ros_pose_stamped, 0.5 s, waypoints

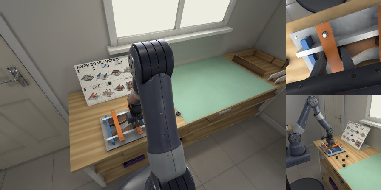R 422 -30 833, 0 0 -100, 3 100 0, 35. Base. Camera 15 119 1524, 64 -30 -71, -42 -91 0
pose: {position: {x: 0.4216, y: -0.0297, z: 0.8328}, orientation: {x: -0.017, y: -1.000, z: -0.002, w: 0.001}}
gripper: {position: 0.0346}
base: {forward: 0.0000, left: 0.0000, turn_left: 0.000}

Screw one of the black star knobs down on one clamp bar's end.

pose: {position: {x: 0.4211, y: -0.0546, z: 0.8828}, orientation: {x: 0.101, y: -0.995, z: -0.001, w: 0.001}}
gripper: {position: 0.0446}
base: {forward: 0.0001, left: 0.0000, turn_left: 0.000}
